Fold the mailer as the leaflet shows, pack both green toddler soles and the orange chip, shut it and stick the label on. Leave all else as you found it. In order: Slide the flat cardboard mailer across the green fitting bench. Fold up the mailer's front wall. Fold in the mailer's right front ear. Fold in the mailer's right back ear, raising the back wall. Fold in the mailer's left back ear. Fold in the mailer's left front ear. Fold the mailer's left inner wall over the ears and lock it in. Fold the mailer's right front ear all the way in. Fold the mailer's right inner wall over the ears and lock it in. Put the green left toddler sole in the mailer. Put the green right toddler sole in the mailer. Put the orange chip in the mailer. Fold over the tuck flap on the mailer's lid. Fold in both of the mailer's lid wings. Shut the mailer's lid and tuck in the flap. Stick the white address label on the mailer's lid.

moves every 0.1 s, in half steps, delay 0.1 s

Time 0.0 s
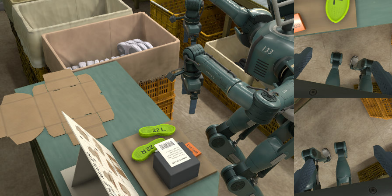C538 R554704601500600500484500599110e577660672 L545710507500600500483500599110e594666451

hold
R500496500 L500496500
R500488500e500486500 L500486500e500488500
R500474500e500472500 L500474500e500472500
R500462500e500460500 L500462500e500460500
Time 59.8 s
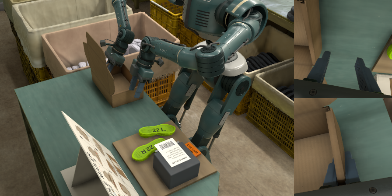C538 R455737590452584473451500587009e468659671 L494714521475596485539496408048e561643477

L528490403512518475500
Re497510488 L528488403509518476505e550484479
L528488403509516476500
L526490408511516476500
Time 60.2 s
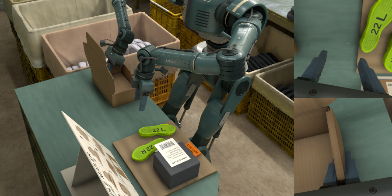C538 R455737590452584473451500587009e468659671 L500711500491599495527498404059e572641472

L517494441508510484500
L506500478
L500502500498502499500
hold
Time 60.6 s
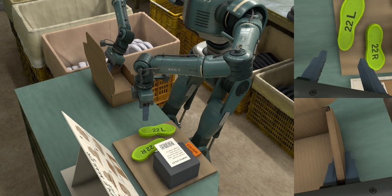C538 R455737590452584473451500587009e468659671 L503710490500600501522501402059e574641471

L502506501
L522528504
L547556509
L559572510
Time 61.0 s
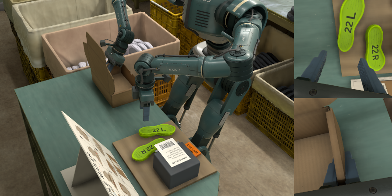C538 R455737590452584473451500587009e468659671 L507714491500600500521500402059e577643470

L555576510e532524493
L536574508500498500500e514522498
L515570505
L504556502
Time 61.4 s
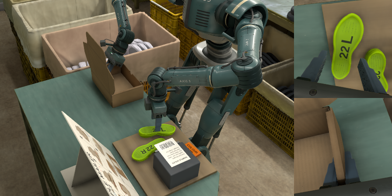C538 R455737590452584473451500587009e468659671 L516729493500600500522500402059e581649470

L500540500
L500522500
hold
hold
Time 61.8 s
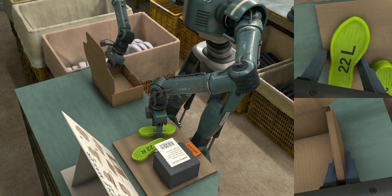C538 R455737590452584473451500587009e468659671 L516737493500600500522500402059e580651470

L500500500500500500497
hold
hold
L498500499500500500497
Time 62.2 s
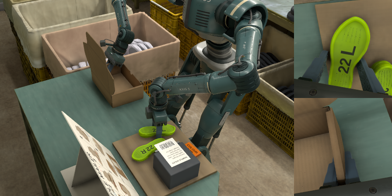C538 R455737590452584473451500587009e468659671 L516737493500600500522500402056e580651470

hold
L498500499500500500497
hold
L500500500501500498497
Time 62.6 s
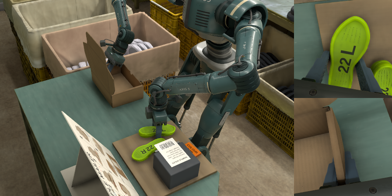C538 R455737590452584473451500587009e468659671 L516737493500600500522500402050e580651470

hold
L498502499500500500497
hold
hold
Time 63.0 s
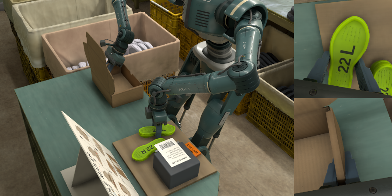C538 R455737590452584473451500587009e468659671 L516737493500600500522500402047e580651470

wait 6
L500486500
L500464500
L498428499
L495404496500498500500
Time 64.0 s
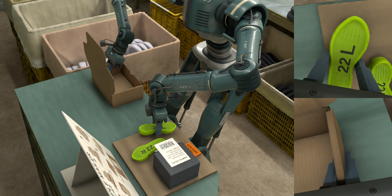C538 R455737590452584473451500587009e468659671 L516729493500600500522500402047e582648469

L474408485502490501500e499460497
L449430472501478503500e480468504
Re495504487 L423460457503468504500e455484510
L408482450503460504500
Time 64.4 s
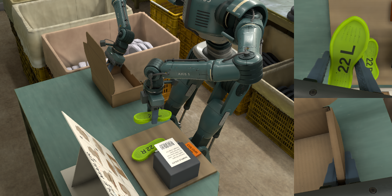C538 R455737590452584473451500587009e468659671 L507714488498600501535501406047e579642470

L402492449502456505500
L413496459501454507500
L456498499503454508500
L508500544503454508500
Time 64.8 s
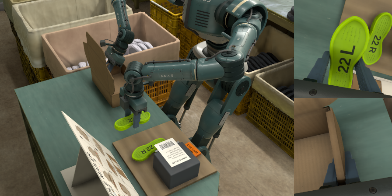C538 R455737590452584473451500587009e468659671 L491712481493600502563505423047e568643473

L544500576501454507500e537490487
L558500587502456505500e540488486
L563502592504456506500e539492487
L559502594504456506500e526496492
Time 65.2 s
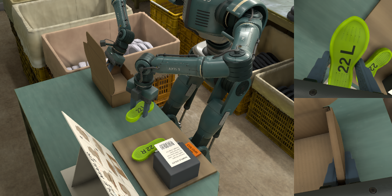C538 R455737590452584473451500587009e468658670 L502712498488599500584510447047e576641471

L532504597505454504500e490502502
L497504596505452504500e450504516
L460506594505452504500
L440508589505454504500
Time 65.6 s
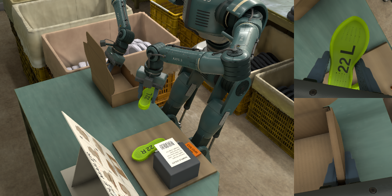C538 R455737590452584473451500587009e468659671 L503713518484599497596515478047e568642474

L429508586504456506500
L426508587504456506500
L426508587502456505500e404512572
L427506585504456506500e412512578
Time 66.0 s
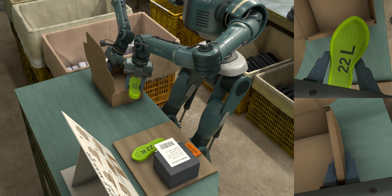C538 R455737590452584473451500587009e468659671 L487714536481598494598519510047e547645486

L427506585504456506500e421514582
L428508583504458506500e427514589
L430518582502460505500
L435528571502464505500
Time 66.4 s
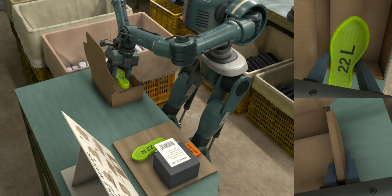C538 R455737590452584473451500587009e468659671 L472716554480597489589523539047e531649505

L453552544502476505500
L470572517
L482578500502498501500
L486570498
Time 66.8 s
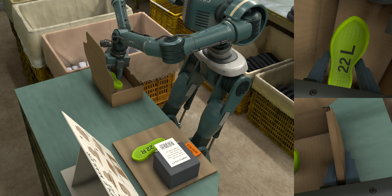C538 R455737590452584473451500587009e468659671 L465729560480597488584524549047e527658516

L490552498
L495534497499500502509
L498516499
L499506497
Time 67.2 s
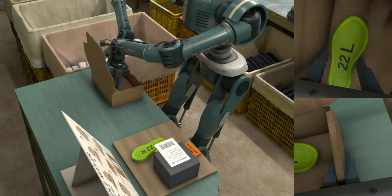C538 R455737590452584473451500587009e468659671 L463737559479597488584525549056e527662518

hold
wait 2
L507468499e499476488
L513434500e500454476
L518416495500502500500
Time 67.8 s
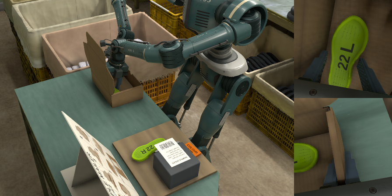C538 R455737590452584473451500587009e468659671 L464733560479597488584525549056e527657515

L524422487499506497500
L537438464499518493500
L552456441498528490500
L563474423498534490500
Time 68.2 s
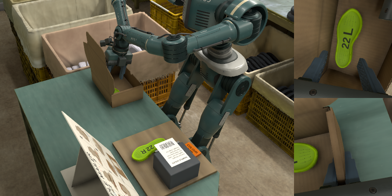C538 R455737590452584473451500587009e468659670 L471718555480597489588523541056e532649504

L564486420498538490500e558474419
L563492419499540488500
L563492417497540488500
L565492418497538488500
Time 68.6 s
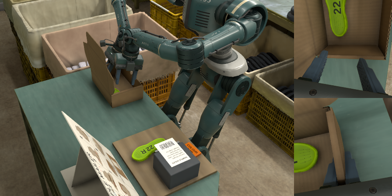C538 R455737590452584473451500587009e468659671 L485714538485599493597516515056e545645488

L562492416497538488500
L551492411497540488500
L540494406496540489500e568484459
L523496400498540490500e556488471
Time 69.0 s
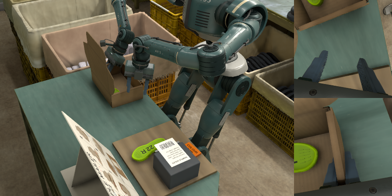C538 R455737590452584473451500587009e468659671 L497712520491599494599508487056e561643477

L505498396499540488500e543492478
L497500395497540488500e531496486
L494498395496540489500e519498491
L494500395496540489500e516498494
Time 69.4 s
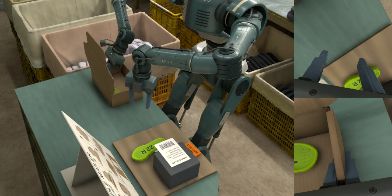C538 R455737590452584473451500587009e468658670 L499711499497600494591500459056e568641473

L494498395496540489500e508496497
L492496395496540489500
L492496395498538490500
L494500395498538490500
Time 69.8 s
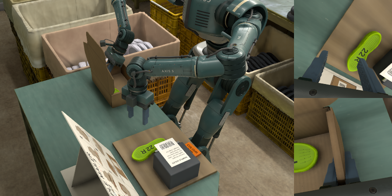C538 R455737590452584473451500587009e468659671 L498711476504600493576493435056e568641473

L495500403498538490500
L496500438496526494500
L498500477
hold
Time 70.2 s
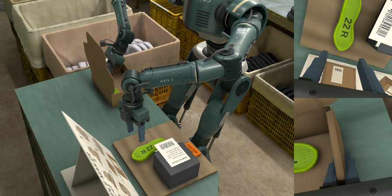C538 R455737590452584473451500587009e468659671 L498711460507599491560488421056e566642474

hold
hold
hold
L497500501
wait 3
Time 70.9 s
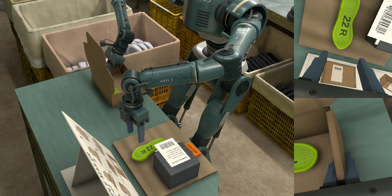C538 R455737590452584473451500587009e468659670 L498710460507599490560488421056e566642474

L518516522499500497500
L539534545495498496500e528502487
L549548552494498495500e530504488
L544550543
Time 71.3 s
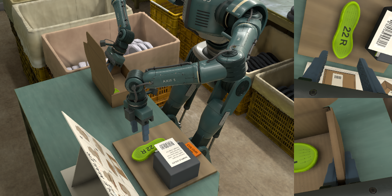C538 R455737590452584473451500587009e468659670 L504716467509599487560484422056e571643472

L530556521499500497500
L518560500
L511560490
L508554488
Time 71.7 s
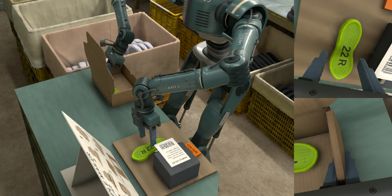C538 R455737590452584473451500587009e468659670 L509728469511599487560483422056e573648472

L504542491
L501532494
L501518498
hold
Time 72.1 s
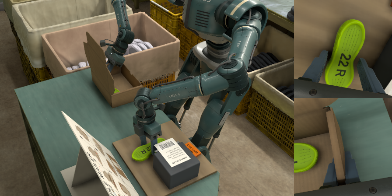C538 R455737590452584473451500587009e468659670 L510735468511599487560483422056e572651472

hold
L498502499498500499497
hold
L498500499500500500497
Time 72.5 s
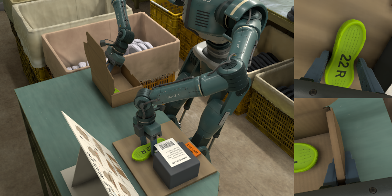C538 R455737590452584473451500587009e468659670 L510735468511598486560482422053e572651472

hold
L500500500500500500497
hold
L500500500500500500497
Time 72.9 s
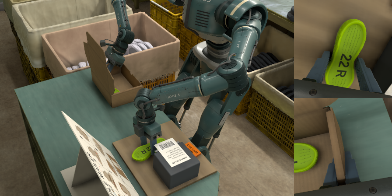C538 R455737590452584473451500587009e468659670 L510735468511598486560482422048e572651472

hold
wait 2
L496486503
L495464506
L490434513e502464496
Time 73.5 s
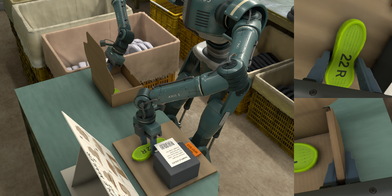C538 R455737590452584473451500587009e468659671 L509733468510598486560483422048e572650472

L485414517e496456498
L470412508500494500500e485464504
L451426490500486500500e463476513
L431456468500476500500e442486526
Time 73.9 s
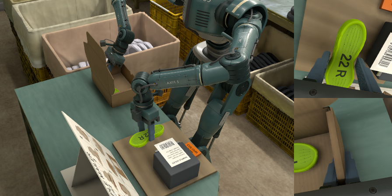C538 R455737590452584473451500587009e468659670 L505716470510599486562483424048e569642473

L428478460502470501500
L468492498502466501500
L515498547499464502500
L547500578499464502500
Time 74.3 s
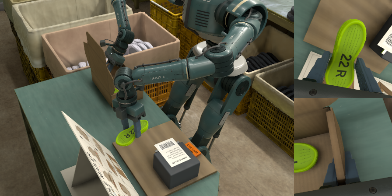C538 R455737590452584473451500587009e468659670 L495711468513599490578484439048e562642476

L557502586499466502500
Re498510490 L559502590502468501500e541492484
L561502591502470501500e535494486
L563500592502470501500e532496489
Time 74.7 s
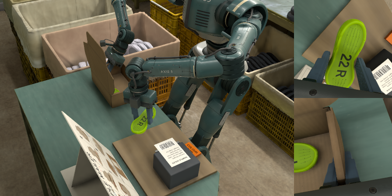C538 R455737590452584473451500587009e468659670 L507711486513599492590485460048e571641472

L556502593502468501500e521498492
L526504594503466499500e489502504
L492504598503466499500e455506516
L463506597500468500500e432506528
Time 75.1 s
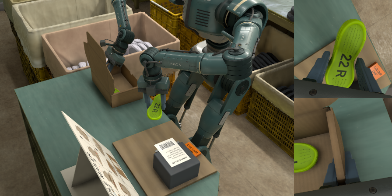C538 R455737590452584473451500587009e468659670 L515712505513599496597486482048e569641473

L449506593500468500500e417506540
L441508592502468501500e420512544
L439506591502470501500e422512549
L440506589501470503500e425510555
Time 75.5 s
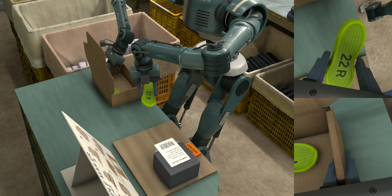C538 R455737590452584473451500587009e468659670 L504713525513599499599487505048e552643482

L440506589501468503500e430510560
L439506591501468503500e431512567
L439506591501470503500e435514571
L440506589501470503500e441510574
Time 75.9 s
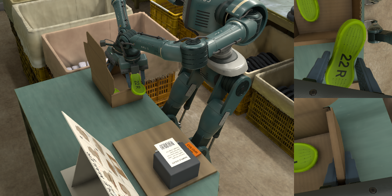C538 R455737590452584473451500587009e468659670 L491714544512599502596488527048e537645496

L441508587501470503500
L446520583502472501500
R493510506505500509500 L454534574502476501500
L473556549499486502500
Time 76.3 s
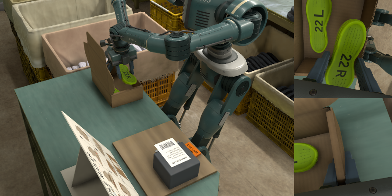C538 R455737590452584473451500587009e468659670 L479717562510599505588489546048e527649512

L491572524499494502500
L499574513e498534519
L501566507
L503550504
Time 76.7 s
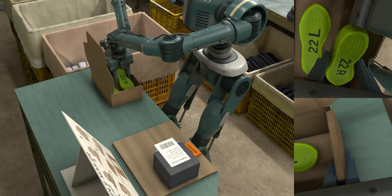C538 R455737590452584473452500587009e468659671 L477731567509599505586489550048e526657518

L502534501502500501509
L498516499
L499506497500500500500
hold
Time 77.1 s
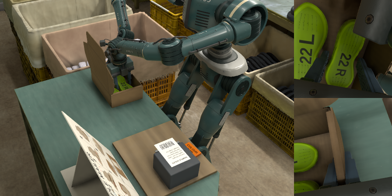C538 R455737590452584473452500587009e468659671 L477737568509599506586489550057e526660518

hold
hold
L495462496
L496426489
L499410479500504500500
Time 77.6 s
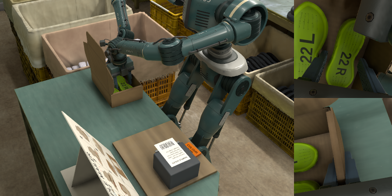C538 R455737590452584473452500587009e468659671 L477732567509599505586490550057e527656516

L510420469500510500504e508450464
L526442444499520502500e527456438
L545466419501530503503e543472418
L555486407501536503500e554484413
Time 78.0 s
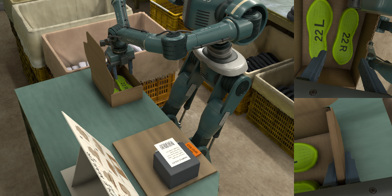C538 R455737590452584473451500587009e468659671 L481717558508600504591491541064e532647504

L558494406502538501504e562484416
L558496406500540500500
L557496403499540502503
L557496403501538503500
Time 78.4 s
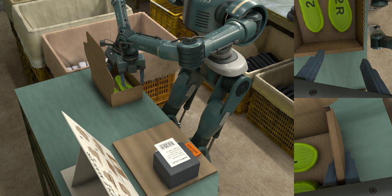C538 R455737590452584473451500587009e468659671 L494715538507600503599492514071e546644487

L559498404501538503503
L558498406499538502500e586488445
L558498406499538502503e588486453
L556498405501540503500e589488460
